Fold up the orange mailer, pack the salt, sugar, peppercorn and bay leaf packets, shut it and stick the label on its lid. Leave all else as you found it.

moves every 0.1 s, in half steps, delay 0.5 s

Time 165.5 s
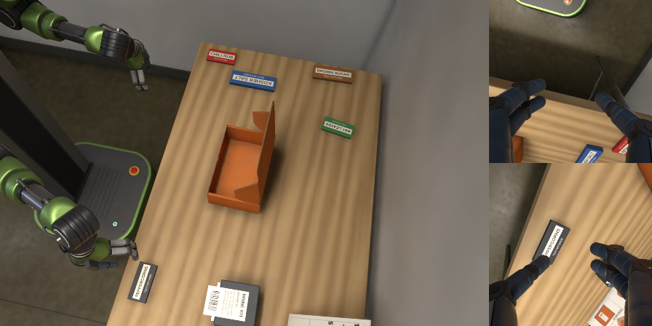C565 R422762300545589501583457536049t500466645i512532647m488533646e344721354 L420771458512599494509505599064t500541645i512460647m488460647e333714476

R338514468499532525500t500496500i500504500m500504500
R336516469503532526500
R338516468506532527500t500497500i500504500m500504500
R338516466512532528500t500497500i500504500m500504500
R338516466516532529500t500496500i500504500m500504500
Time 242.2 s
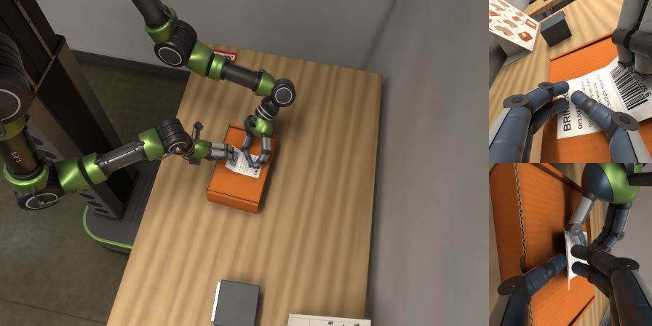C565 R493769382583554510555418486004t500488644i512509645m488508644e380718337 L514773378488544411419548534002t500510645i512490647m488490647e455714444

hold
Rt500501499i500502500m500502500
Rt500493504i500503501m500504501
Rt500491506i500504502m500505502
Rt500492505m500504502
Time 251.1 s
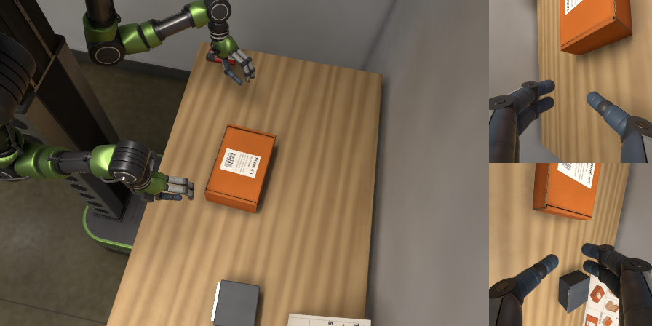C565 R464743340564576503576436504029t500476645i512522647m488523646e360713352 L504756448552562441447578534041t500530646i512472647m488472647e403719447

L451548630569576524500t500503500i500497500m500497500
L451546630566576528500t500509500i500491500m500491500
L454546623562572529500
L465532590544552521500
L478518550525530513500
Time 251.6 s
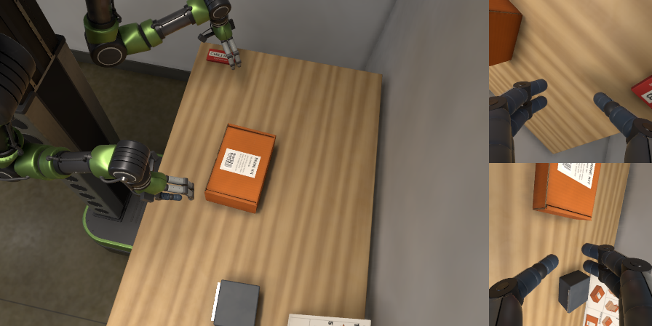C565 R464743340564576503576436504029t500476645i512522647m488523646e360713352 L494766475527590465478541588057t500538646i512464647m488464647e404719446

hold
hold
hold
hold
L499526504502498500500
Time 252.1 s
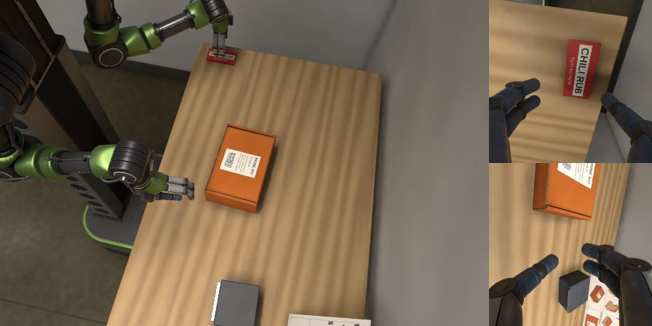C565 R464743340564576503576436504029t500476645i512522647m488523646e360713352 L485774499501600497520503598075t500547646i512455647m488455647e404719445

L497552507500496500500t500498500i500502500m500502500
L498572509500494500500t500495500i500504500m500504500
L497576507t500498500i500503500m500503500
L497570503t500495500i500505500m500505500
L498558500t500485498i500512499m500512499
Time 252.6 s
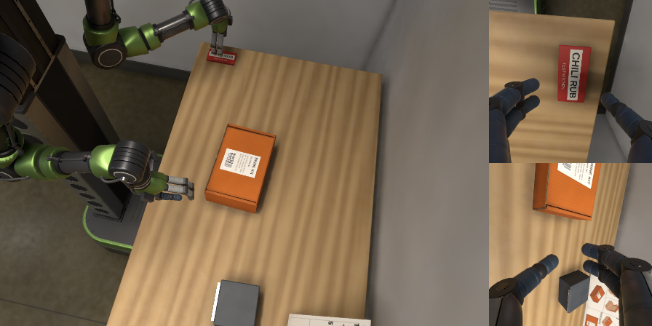C565 R464743340564576503576436504029t500476645i512522647m488523646e360713352 L484775501500600500522500597076t500547646i512454647m488454647e404718444

L498538500t500499500i500500499m500501500
Lt500503500i500497500m500497500
hold
Lt500501500i500499500m500499500
Lt500499500
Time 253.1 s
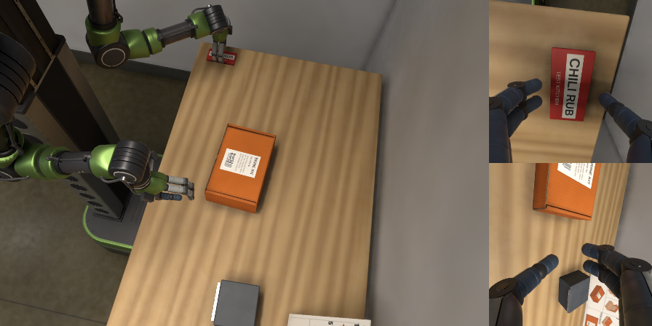C565 R464743340564577503576436504029t500476645i512522647m488523646e360713352 L484789502500600500520500598067t500543646i512458647m488458647e405719445

Lt500496500i500504500m500504500
Lt500492499i500506500m500506500
Lt500498500i500503500m500503500
Lt500491498i500507499m500507499
Lt500500501i500501500m500501500
Lt500496500i500503500m500503500
hold
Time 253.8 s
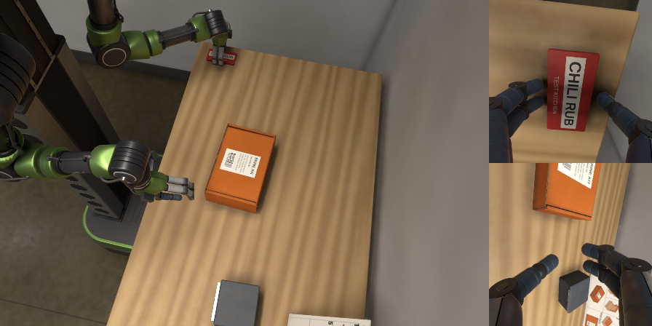C565 R464743340564576503576436504029t500476645i512522647m488523646e360713352 L484792502500600500520500598064t500541646i512460646m488460646e406719445

Lt500488498i500508499m500508499
Lt500481495i500514498m500514498
Lt500481495i500515497m500515497
Lt500481495i500516497m500516497
Lt500476492i500521495m500521495
Lt500473490i500524494m500524494
Lt500471489i500525493m500525493
Lm500526493
Li500526493
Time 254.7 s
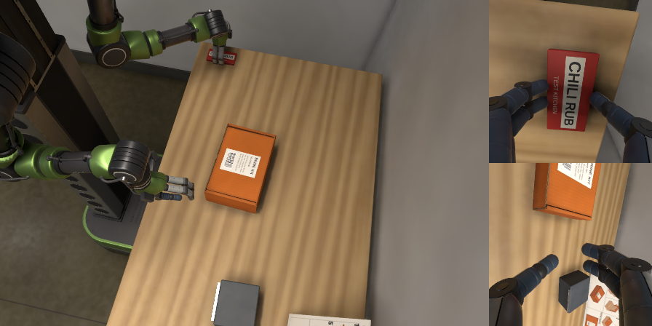C565 R464743340564576503576436504029t500476645i512522647m488523646e360713352 L484792502500600500520500598048t500531645i512466646m488466646e406719445

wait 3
L500476498
L504452491500502500500
L521438458500510500500
L542442421500518500500
L557450389500526500500
L563456371500532500500
L555458361500540498500
L539460354498548500500
L509458350498560500500
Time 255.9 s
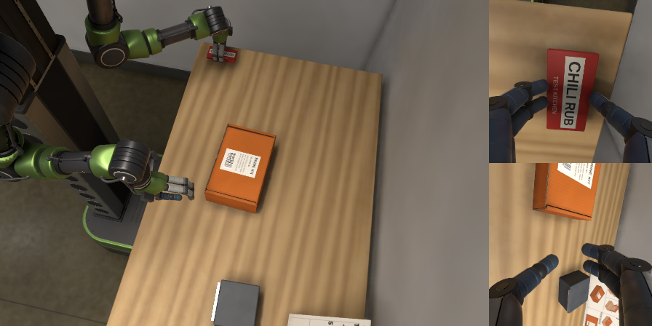C565 R464743340564576503576436504029t500476645i512522647m488523646e360713352 L485787500500600500521500598048t500531644i512466646m488466646e405719445

L483458350498570500500
L454460357498580500500
L434462363496586501500
L421464368496588501500
R498500500 L415468369496588501500
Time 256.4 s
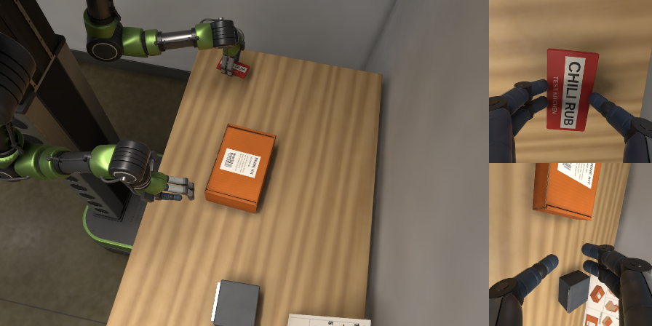C565 R465743340564577503576436504029t500476645i512522647m488523646e360713352 L496777475500600501543499590048t500531644i512466646m488466646e402719452

L416476371498586500500
L422486370498582500500
L428502371498574500500
L436516371498568500500
L443530373498560502500
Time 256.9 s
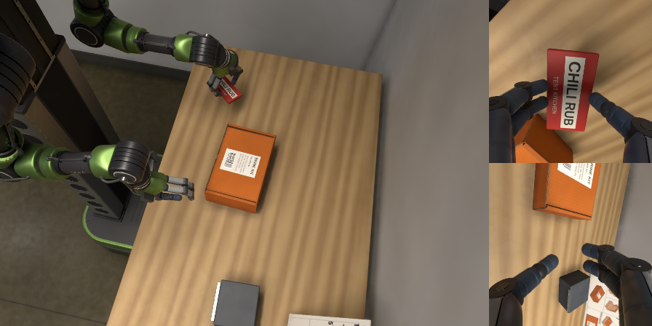C565 R464743340564576503576436504029t500476645i512522647m488523646e360713352 L488769446500600501583499555048t500531644i512466646m488466646e392715464

L452540376498554502500
L456548379498548502500
L461554382498544500500
L462560387498540500500
L467564399498536500500
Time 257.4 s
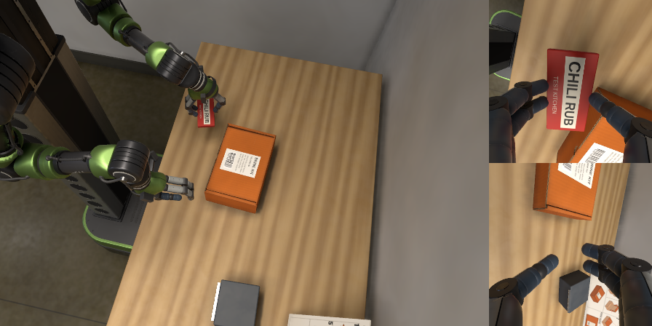C565 R464743340564576503576436504029t500476645i512522647m488523646e360713352 L473767420501600501600499503048t500531644i512466646m488466646e396713481

L476570428498526502500
L486574458
L494568483
L497554495
L498534498
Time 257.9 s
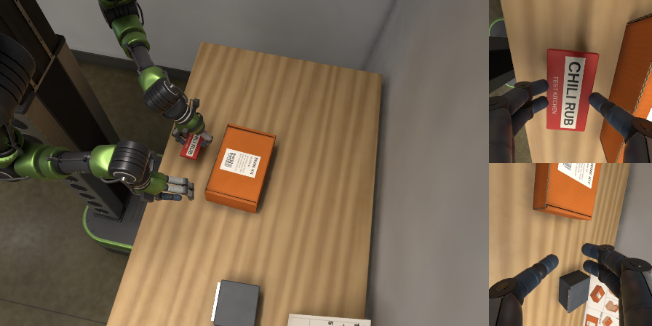C565 R464743340564577503576436504029t500476645i512522647m488523646e360713352 L465777396501600501595499469048t500531644i512466646m488466646e410717478

hold
hold
hold
hold
Lt500474491i500524494m500524493
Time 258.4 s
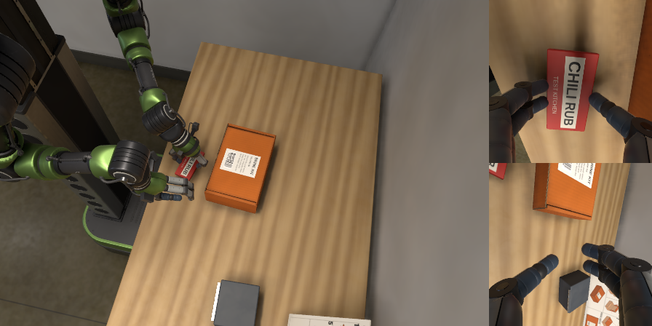C565 R464743340564576503576436504029t500476645i512522647m488523646e360713352 L462790386500600501591500459048t500531644i512466646m488466646e415719472

Lt500475492i500523494m500523494
Lt500487497i500512498m500512498
Lt500499500i500501500m500500501
Lt500501500i500498500m500498500
Lt500501500
hold
Lt500501500i500498500m500498500
Lt500502500i500497500m500497500
Lt500503500i500498500
Lt500502500i500499500m500499500
Lt500503500i500501500m500501500
Lt500505500i500498500m500499500
Lt500505501
Lm500498500
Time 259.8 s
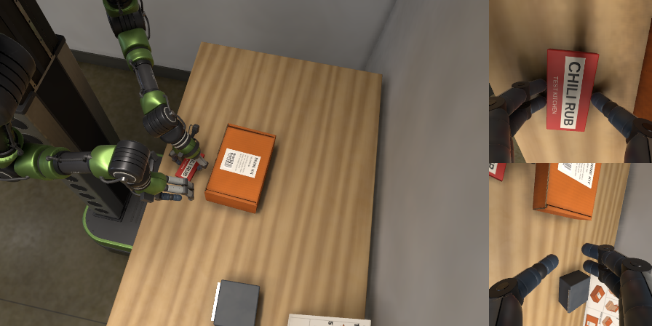C565 R464743340564576503576436504029t500476645i512522647m488523646e360713352 L461792386500600500591500459056t500535645i512462646m488462646e415719472

hold
L500484502
L500460502
L502434510t500501500i500498500m500498500
L505416523500496500500
L513410550500490500500t500504500i500496500m500496500
L521412577500486500500t500504500
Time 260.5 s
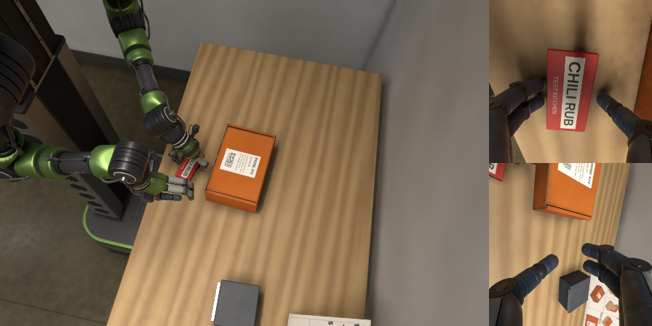C565 R464743340564576503576436504029t500476645i512522647m488523646e360713352 L461792386500600500591500459064t500541646i512460646m488460646e415719472

L529418600500482500500t500506500i500494500m500494500
L533422609500480500500t500505500
L532424616500478500500t500507500i500493500m500493500
L532426616502478500500t500505500
L532426616502478500500t500506500i500494500m500493500
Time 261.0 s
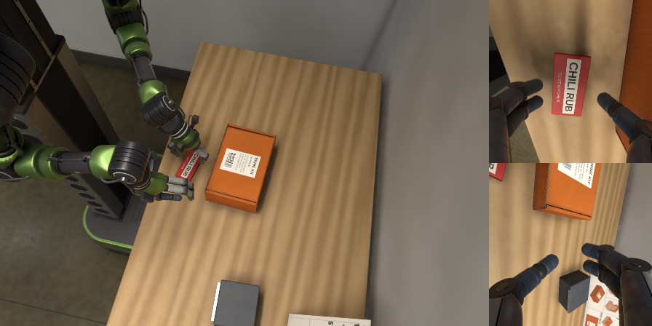C565 R464743340564576503576436504029t500476645i512522647m488523646e360713352 L462780389500600500592500460067t500543646i512458646m488458646e413718476

L534426615502478498500
L528438596502482498500i500497500m500497500
L518460562
hold
hold
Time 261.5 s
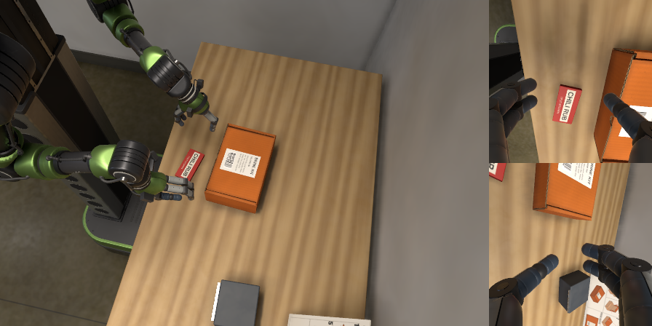C565 R464743340564576503576436504029t500476645i512522647m488523646e360713352 L469764411500600499596500473084t500551646i512450646m488450647e398713483

hold
hold
hold
hold
hold
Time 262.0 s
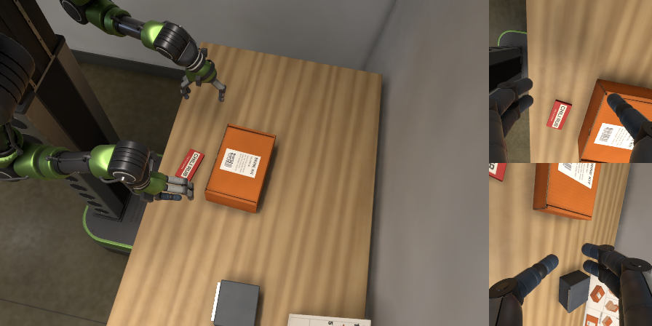C565 R464743340564576503576436504029t500476645i512522647m488523646e360713352 L474753428501600499599499484091t500555646i512446646m488446647e385710478

L500500498
hold
hold
hold
hold
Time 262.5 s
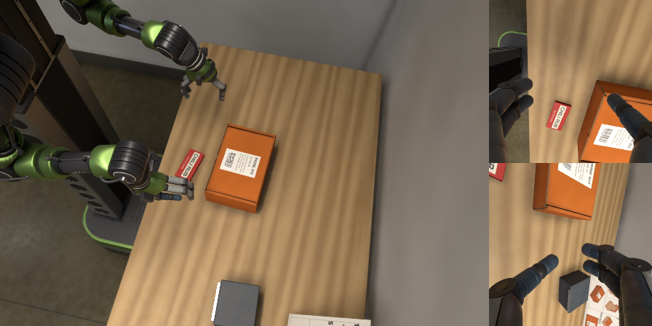C565 R464743340564576503576436504029t500476645i512522647m488523646e360713352 L474753428501600500599499484091t500555646i512446646m488446647e385710478

hold
hold
hold
hold
hold
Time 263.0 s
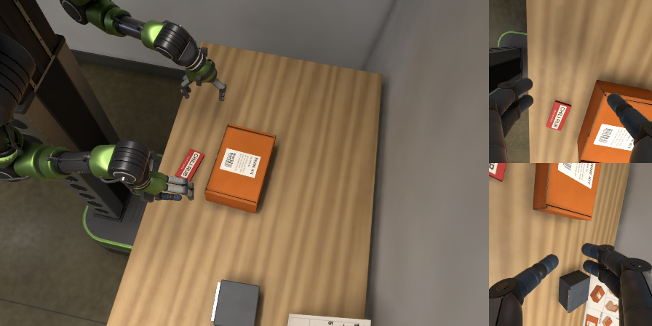C565 R464743340564576503576436504029t500476645i512522647m488523646e360713352 L474753428501600500599499484091t500555646i512446646m488446647e385710478

done
